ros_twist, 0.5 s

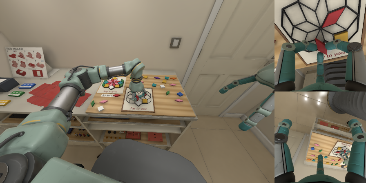R 361 -256 298, 0 0 -100, 0 100 0, 142, tips 0 -82 147, 71 41 147, -71 41 147. L 535 150 48, 0 0 -100, 41 -91 0, 22, tips 0 22 133, 15 -9 132, -15 -9 133. Base. Camera 106 22 524, 70 20 -68, 27 -96 0

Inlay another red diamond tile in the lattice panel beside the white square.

right_twist: {linear: {x: 0.000, y: -0.001, z: 0.000}, angular: {x: 0.00, y: 0.00, z: 0.00}}
right_gripper: {position: 0.142}
right_thumb: {thumb_x: 0.000, thumb_y: 0.000, thumb_z: 0.000}
right_index: {index_x: 0.000, index_y: 0.000, index_z: 0.000}
right_middle: {middle_x: 0.000, middle_y: 0.000, middle_z: 0.000}
left_twist: {linear: {x: 0.012, y: -0.028, z: -0.015}, angular: {x: 0.01, y: 0.01, z: 0.26}}
left_gripper: {position: 0.007}
left_thumb: {thumb_x: 0.000, thumb_y: 0.000, thumb_z: 0.000}
left_index: {index_x: 0.000, index_y: 0.000, index_z: 0.000}
left_middle: {middle_x: 0.000, middle_y: 0.000, middle_z: 0.000}
cmd_vel: {linear: {x: 0.000, y: 0.000}, angular: {z: 0.000}}
